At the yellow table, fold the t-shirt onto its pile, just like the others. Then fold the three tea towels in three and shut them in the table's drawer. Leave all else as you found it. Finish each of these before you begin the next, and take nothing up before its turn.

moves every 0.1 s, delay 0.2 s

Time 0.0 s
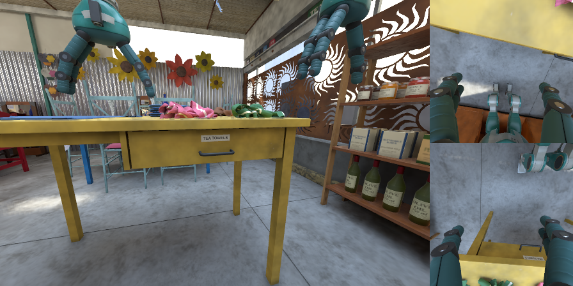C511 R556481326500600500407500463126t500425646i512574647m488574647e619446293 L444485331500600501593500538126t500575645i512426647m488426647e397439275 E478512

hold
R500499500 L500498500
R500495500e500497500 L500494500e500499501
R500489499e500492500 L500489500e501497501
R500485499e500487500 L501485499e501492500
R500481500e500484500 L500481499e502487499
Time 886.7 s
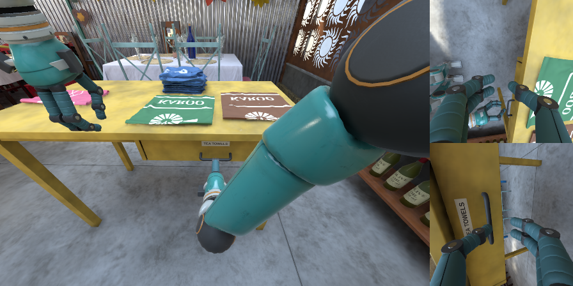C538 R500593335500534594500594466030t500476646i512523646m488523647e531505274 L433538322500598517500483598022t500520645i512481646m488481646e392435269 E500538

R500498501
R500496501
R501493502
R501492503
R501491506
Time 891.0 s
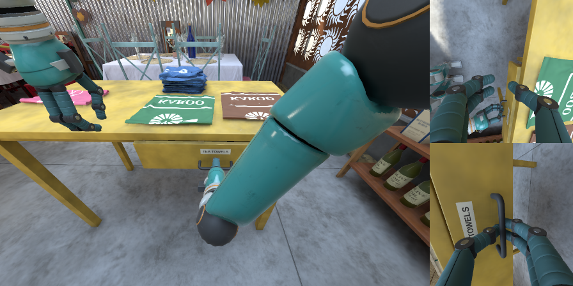C538 R501590332500542591500591458000t500494644i512506646m488506646e533499278 L433538322500599517500483599022t500520645i512481646m488481646e392435268 E500538

R500500472494500500500
R500500472494500500500
R500500472494500500500
R500500473494500500500
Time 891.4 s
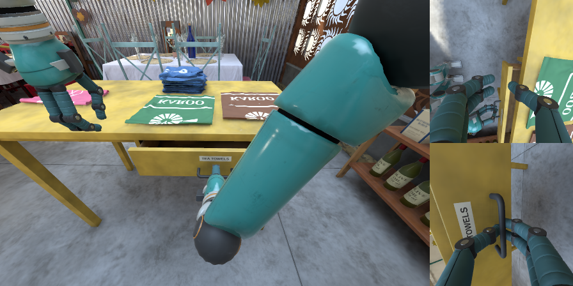C538 R501591322500549587500587451000t500494644i512506646m488506646e534496280 L433538322500599517500483599022t500520645i512481646m488481646e392435268 E500538

R501500473494500500500
R501500472494499500500
R501499471495499500500e497495501
R501499472495500500500
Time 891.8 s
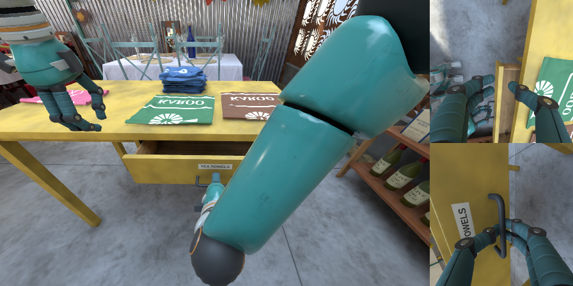C538 R501591315500555584500584445000t500494644i512505645m488505646e535494281 L433538322500599517500483599022t500520645i512481646m488481646e392435268 E500538

R501499472494500500500
R501499472494500500500
R501499472494500499500
R501499472494500499500e504501501
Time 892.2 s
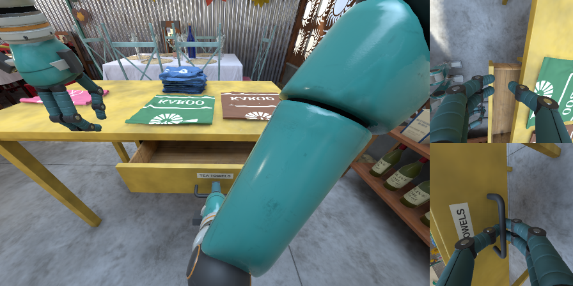C538 R501591306500561579500579439000t500494644i512505645m488505646e534492281 L433538322500599517500483599022t500520645i512481646m488481646e392435268 E500538

R501499472494500500500e510505501
R501499472495500500500e509505501
R501499474495500500500e503502500
R502499475495500500500
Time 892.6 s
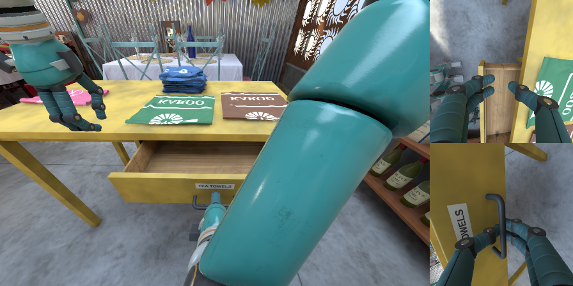C538 R500591297500566575500575434000t500495644i512505645m488505646e537494282 L433538322500599517500483599022t500520645i512481646m488481646e392435268 E500538

R502498478496500500500
R502498480496500500500
R502498483
R502498486
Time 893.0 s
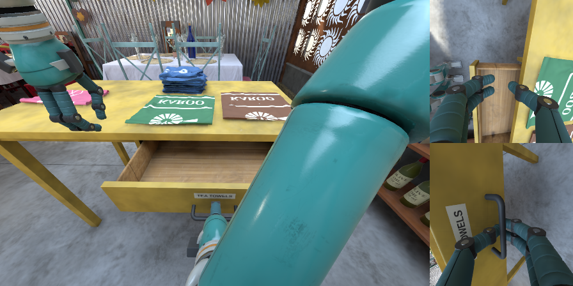C538 R500591292500569572500572431000t500495644i512505645m488505646e537494282 L433538322500599517500483599022t500520645i512481646m488481646e392435268 E500538

R502499488498500500500
hold
hold
R502498492
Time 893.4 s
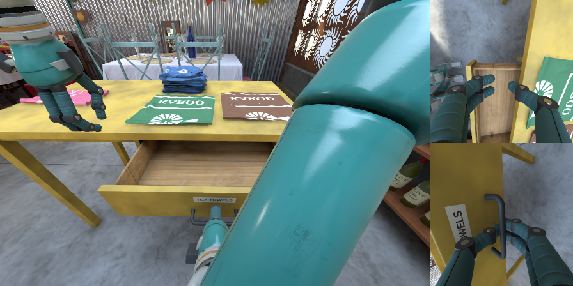C538 R500591291500570571499571430000t500495644i512505645m488505646e537494282 L433538322500599517500483599022t500520645i512481646m488481646e392435268 E500538

hold
R502498491
R502498489
R502498487498499500500
R502498487
R502498487498500499500
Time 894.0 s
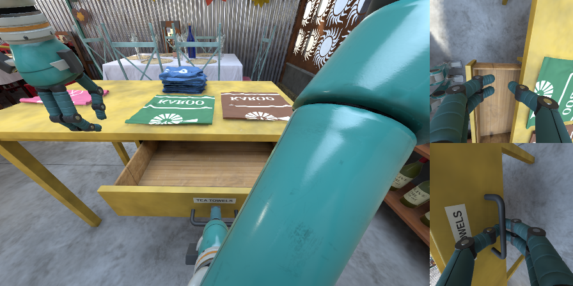C538 R500591290500571571500571429000t500495644i512505645m488505646e537494282 L433538322500599517500483599022t500520645i512481646m488481646e392435268 E500538

R502498488
R502498489
hold
hold
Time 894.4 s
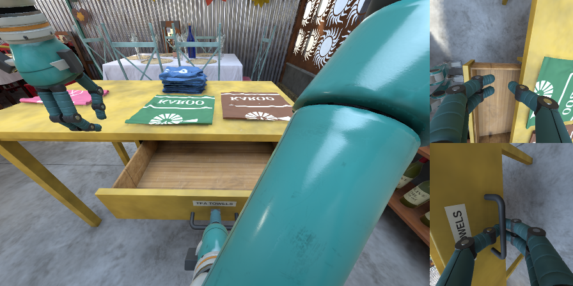C538 R500591288500571570500570429000t500495644i512505645m488505646e537495281 L433538322500599517500483599022t500520645i512481646m488481646e392435268 E500538

hold
R502498489498500500500
R502498485
R502498482497499500500
R502498481497499500500
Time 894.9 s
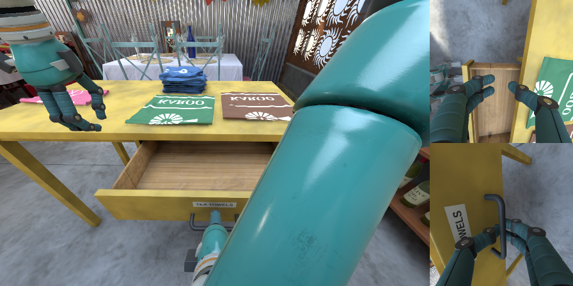C538 R500591287500572569500569428000t500495644i512505645m488505646e537495281 L433538322500599517500483599022t500520645i512481646m488481646e392435268 E500538

R502498481497500500500e497500499
R502498480497500500500e496500499
R502498480497500500500
R503498481497500499500
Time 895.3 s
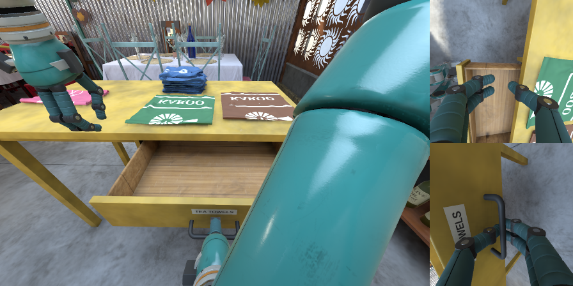C538 R500591282500574567500567426000t500495644i512505645m488505646e537495281 L433538322500599517500483599022t500520645i512481646m488481646e392435268 E500538

R503498482497500499500
R503498483497500500500
hold
hold
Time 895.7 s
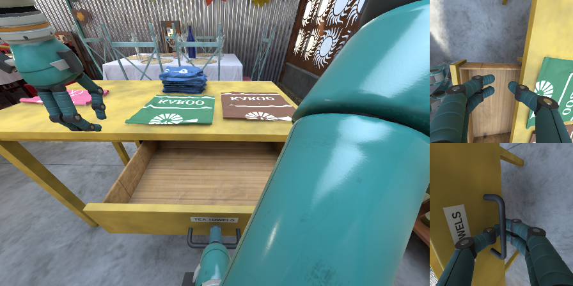C538 R500591279500576565500565424000t500495644i512505645m488504646e536496281 L433538322500599517500483599022t500520645i512481646m488481646e392435268 E500538

hold
R503498488498499499500
R503498484497499499500
R503498481496500500500
R503498479496500500500
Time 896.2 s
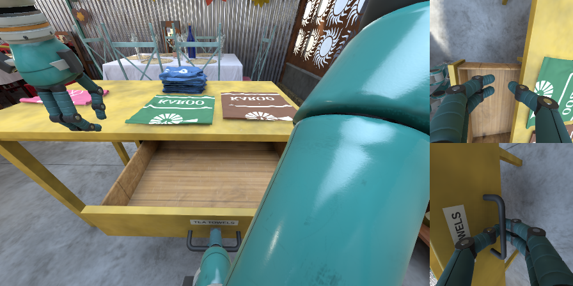C538 R500592277500577564500564423000t500495644i512505645m488504646e536496281 L433538322500599517500483599022t500520645i512481646m488481646e392435268 E500538

R503498479496500500500
R503497479496500500500
R503497481
R503497483497499499500
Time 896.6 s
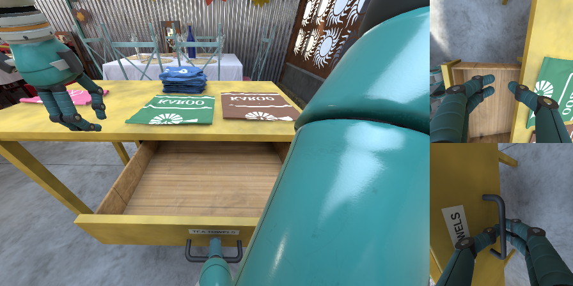C538 R500592273500579561499561421000t500495644i512504645m488504646e537497280 L433538322500599517500483599022t500520645i512481646m488481646e392435268 E500538

R503497486
Re497498500
hold
hold
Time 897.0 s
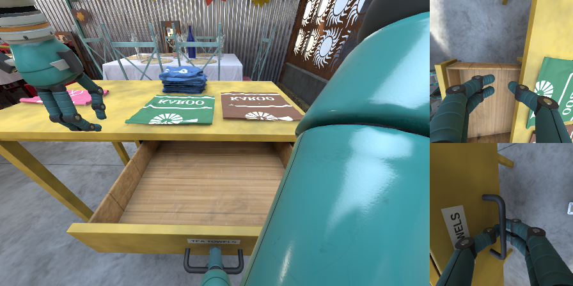C538 R500592269500580560500560420000t500495644i512504645m488504646e536497280 L433538322500599517500483599022t500520645i512481646m488481646e392435268 E500538

R503497490498500500500
R503497488497500500500
R503497486496500500500
R503497484495500500500
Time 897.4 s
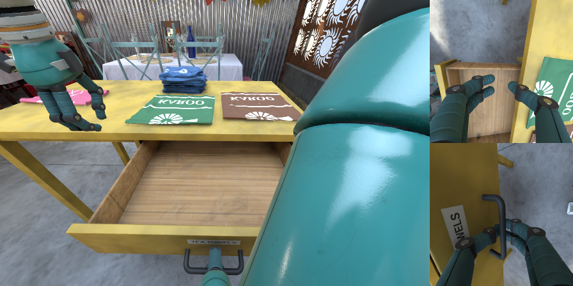C538 R500592269500581559500559419000t500495644i512504645m488504646e536497280 L433538322500599517500483599022t500520645i512481646m488481646e392435268 E500538

R503497482494500499500
R503497481493499499500
R503497482494499500500
R503497483494500500500
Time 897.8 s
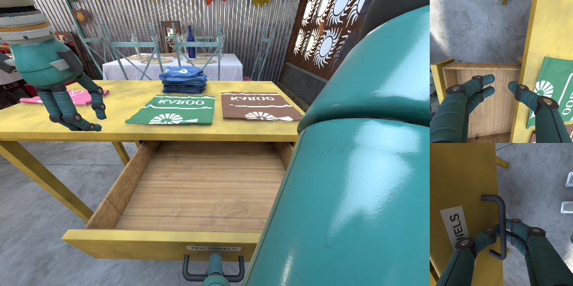C538 R500592265500585553500553415000t500495644i512504645m488504646e537497280 L433538322500599517500483599022t500520645i512481646m488481646e392435268 E500538

R503497484495500500500
R503496486496500500500
hold
hold
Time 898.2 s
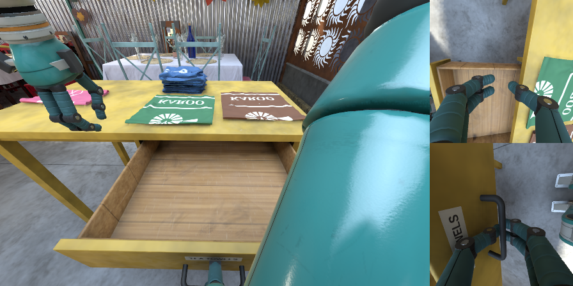C538 R500592262500588548499548412000t500495644i512504645m488504646e538497281 L433538322500599517500483599022t500520645i512481646m488481646e392435268 E500538

hold
R503497492t500511494i500492496m500492496
R503497493t500499500i500499500m500499500
R503496495t500499500i500502500m500502500
R503497498t500498500i500503500m500503500
R501498501t500499499i500503499m500503499
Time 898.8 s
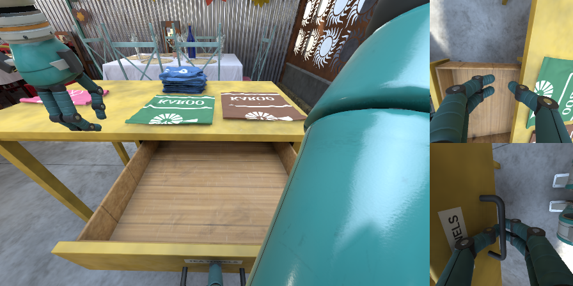C538 R501592262500588547500547412000t500491645i512505646m488505646e539497281 L433538322500598517500483598022t500520645i512481646m488481646e392435269 E500538

R500498501t500494499i500507499m500508499
R500499501t500490500i500510500m500511500e497496501
Rt500490500i500511500m500511500
Rt500491501i500505501m500505501
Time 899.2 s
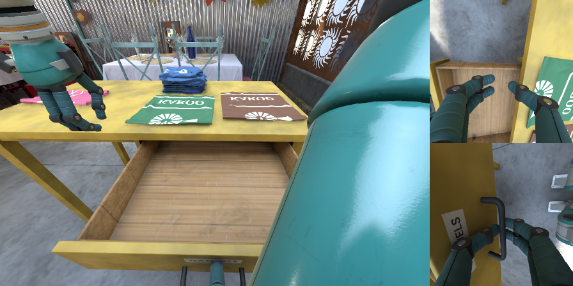C538 R501591262500588547500547412009t500487644i512513645m488513646e538496282 L433538322500598517500483598022t500520645i512481646m488481646e392435269 E500538

R500499503500500500500t500493501m500501501
Rt500493501i500499501m500499500
hold
Rm500499500
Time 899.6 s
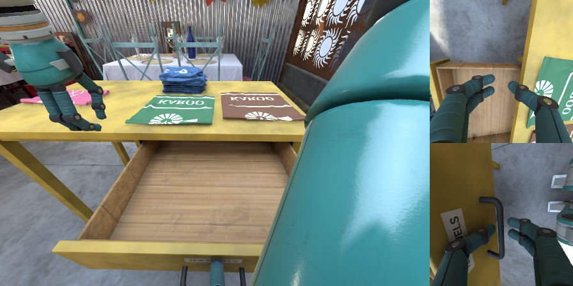C538 R501591261500588547500547412021t500480645i512518647m488518646e538496282 L433537322500598517500483598022t500520645i512481646m488481646e392435269 E500538

hold
Rt500496501
hold
Rt500497501
R501498504499500501500 L503501500t500496499i500503499m500503499
R502496503498499503500t500498500 L505501500t500498500i500502500m500502500
R504493501498499505500t500499500e517495506 L509501500t500495498i500503499m500503499
R506490500497499506500e524496507 L512501500t500501501i500500501m500500501
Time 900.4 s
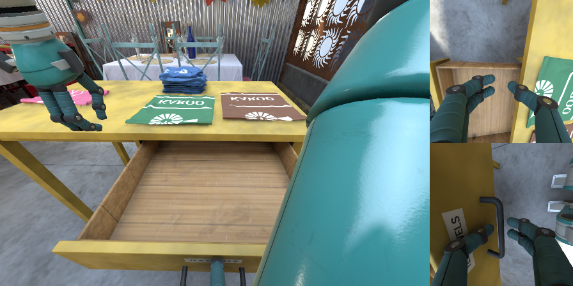C538 R501590261498588547500547412021t500479646i512518647m488518647e539495282 L434538322500598517500483598019t500518645i512482646m488482646e393435269 E500538

R509486499495499507500e534495508 L515501499
R511483498493498507500t500500499e542494508 L516501499499500500500t500502501
R512479498491498507500e546489508 L516500499
R513477498490498506500t500502500e541480508 L514501499
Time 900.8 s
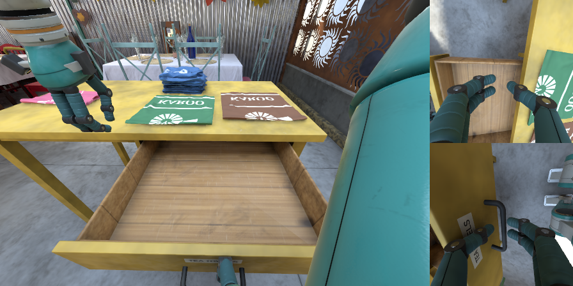C538 R505584260487591539498539408021t500479645i512518647m488518647e552493285 L441538322500599517500483599019t500518646i512482647m488482647e396435272 E500538

R513476500491499503500e530471508 L512501499
R513475502491499501500t500502500 L510500499
R513475503490499500500 L508501499499500500500
R513475503490499500500 L508501499
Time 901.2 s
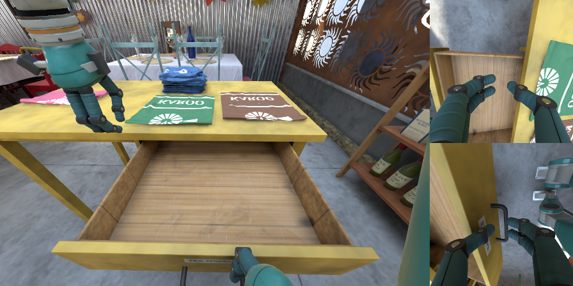C538 R510573259483595525498525403020t500481645i512518647m488518647e567482288 L446539321500599516500484599019t500519645i512482647m488482647e400435274 E500538

R513476506490499499500e519458502 L510500500
R513478509490499498500e516455500 L511500499
R512481514490499498500e514456497 L510500499
R510482519491499498500e510457495 L510500499
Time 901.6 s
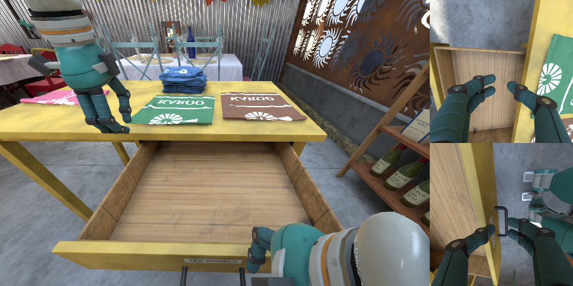C538 R516563262484598510499510401019t500481645i512518647m488518647e576465289 L450539321500599516500484599019t500519645i512482647m488482647e403436276 E500538

R508483521493499498500e504460494 L510501499
R507483522495499497500e500463494 L509501500
R506483522497500497500e498468494 L507501500499500500500
R505483521498500497500e498473494 L507501499
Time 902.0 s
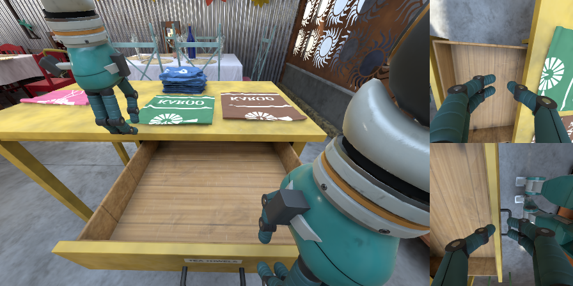C538 R519557270487599501500502400019t500481645i512518647m488518647e578447286 L454539321500599516500484599019t500519645i512482647m488482647e406436278 E500538

R505483522500500497500e499476494 L506500499
R505484523501500497500e499480494 L506499500
R504486523500500497500 L506500499
R503486525500500497500 L506500500
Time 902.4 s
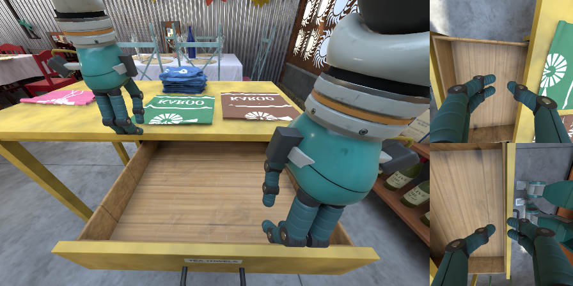C538 R522548280491600500500500400019t500481645i512518647m488518647e578436284 L457539320500599515500485599019t500519645i512482647m488482647e408436279 E500538

R502488526501500497500 L506501500
R502491526502500497500 L506501499
R502492526504500498500 L505500499
R502493526505500498500 L505500500
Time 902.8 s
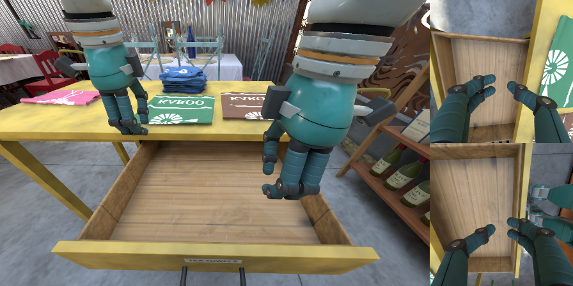C538 R523544290495600501500501400019t500481645i512518647m488518647e578433282 L459539320500599515500485599019t500519645i512482647m488482647e410436280 E500538

R501494527504501498500e496496499 L506500500
R501494527504500499500 L505501500
R501495527504500499500 L505500500
R500497525504500498500 L505501499499500500500
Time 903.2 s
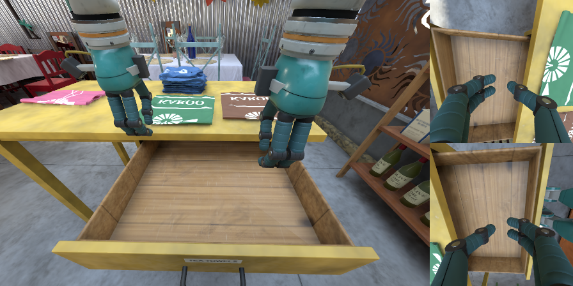C538 R524541302497600508500508400019t500481645i512518647m488518647e578432282 L461539320500599515500485599019t500519645i512482647m488482647e411436280 E500538

R500498523504500498500 L504500500
R500498519503500499500 L503500500
R499500514502500500500
R499500510 L502500500
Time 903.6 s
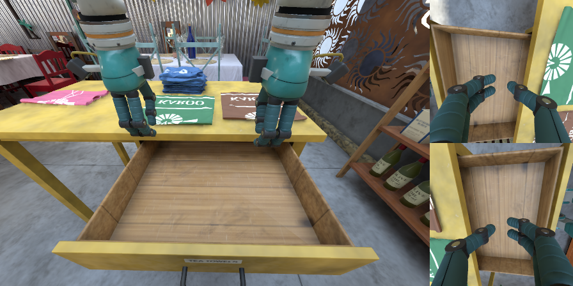C538 R524540312500599512500512401019t500481645i512518647m488518647e576434283 L463540320500599514500486599019t500519645i512482647m488482647e413437281 E500538

R500500505501500500500
R500499501
hold
hold
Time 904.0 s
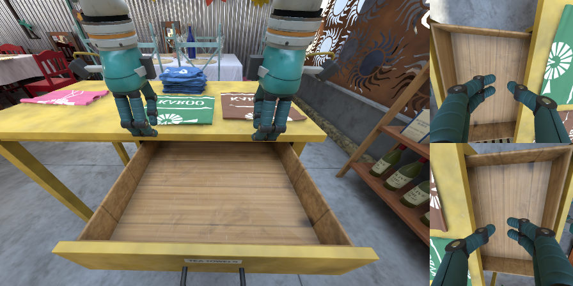C538 R524540315500599514500514401019t500481645i512518647m488518647e576434283 L464540320500599514500486599019t500519645i512482647m488482647e413437281 E500538

B501500500
B510500500
B524499499
L500501503 B535499498
B536499499
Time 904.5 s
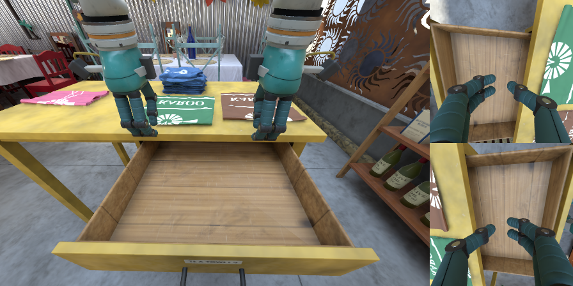C537 R524540315500599515500515401019t500481645i512518647m488518647e576434284 L464539320500599515500485599019t500519645i512482647m488482647e413437283 E500538

B524499499
hold
hold
hold
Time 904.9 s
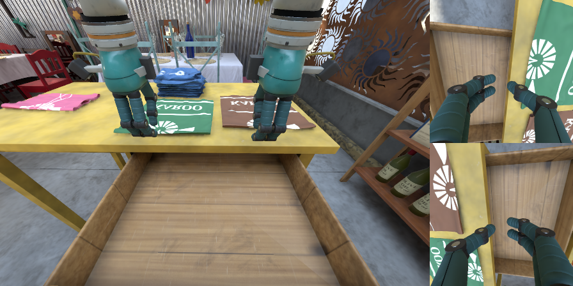C538 R524540315500599513500513401019t500481645i512518647m488518647e576434282 L464540320500599513500487599019t500519645i512482647m488482647e413436280 E500538

hold
hold
hold
hold
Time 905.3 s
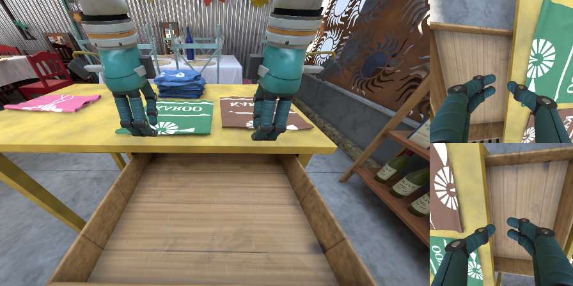C538 R524540315500599514500514401019t500481645i512518647m488518647e576434283 L464540320500599514500486599019t500519645i512482647m488482647e413437281 E500538

hold
hold
hold
R497500502 L497500502
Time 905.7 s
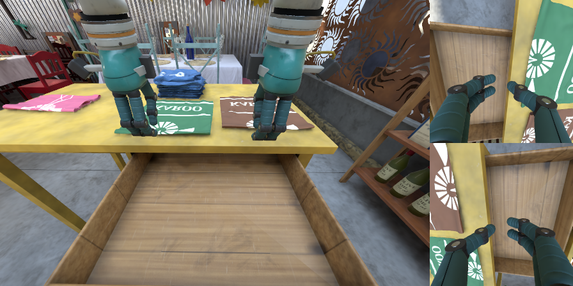C538 R524540315500599514500514401019t500481645i512518647m488518647e576434283 L464540320500599514500486599019t500519645i512482647m488482647e413437281 E500538

R492499503 L493499503
R487500505 L487500505
R484501507499501500500 L483501507499501500500
R480501509 L479501510
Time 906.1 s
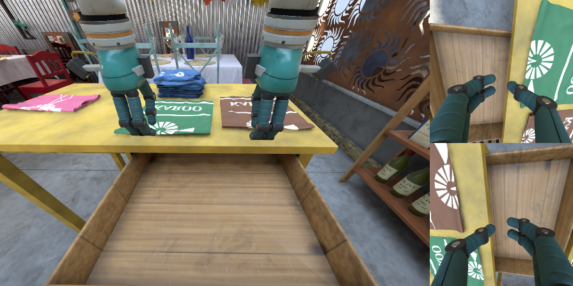C538 R521540316500599514500514401019t500481645i512518647m488518647e573435284 L462540321500599514500486599019t500519645i512482647m488482647e411437281 E500538

R477501511499501500500 L477501511499501500500
R476502512499501500500 L476502512499501500500
R475503513499502500500 L476502513499501500500
R476503514 L476503514499501500500
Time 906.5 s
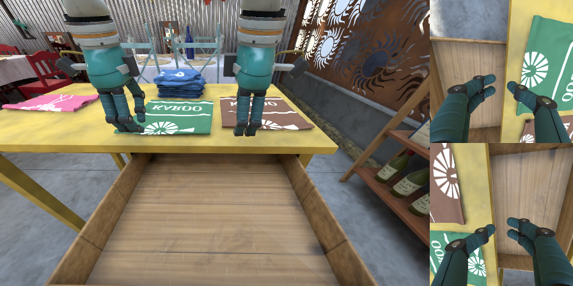C538 R511541321500599512499512401019t500481645i512518647m488518647e566439287 L451540326500599512502488599019t500519645i512482647m488482647e405439279 E500538

R477504515500501500500 L477504515499502500500
R478505517499501500500 L477505515
R478506517499502500500 L479506516499501500500
R479508517499502500500 L480508517499501500500
